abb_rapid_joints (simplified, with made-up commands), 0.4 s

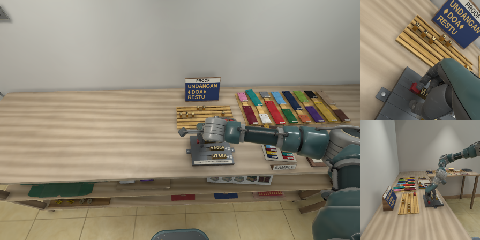R joints 64 50 -93 115 34 -68 79, 482 -115 44, -12 1 -99, 99 -1 -12, 12, tips 15 26 124, 15 64 124, 6 44 74, -10 40 66, -22 39 59. Torso joints 736. Base. Camera 126 -7 651, 62 -3 -78, -5 -100 0
MoveAbsJ [64.0,49.5,-93.3,114.8,33.8,-68.0,79.0], v10, fine, tool0;
g_MoveTo 12.3;
Set_thumb [15.0,26.5,124.3];
Set_index [15.4,63.9,124.2];
Set_middle [6.4,43.7,73.9];
Set_ring [-10.0,40.4,65.9];
Set_little [-21.6,39.4,58.9];
Set_torso [735.7];
Set_base [0.0,0.0,0.0];

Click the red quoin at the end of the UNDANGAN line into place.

MoveAbsJ [64.6,49.6,-94.1,115.5,30.8,-68.2,80.7], v30, fine, tool0;
g_MoveTo 16.4;
Set_thumb [15.2,25.9,124.3];
Set_index [14.5,70.6,126.3];
Set_middle [6.4,43.7,74.1];
Set_ring [-10.0,40.4,66.0];
Set_little [-21.4,39.4,58.3];
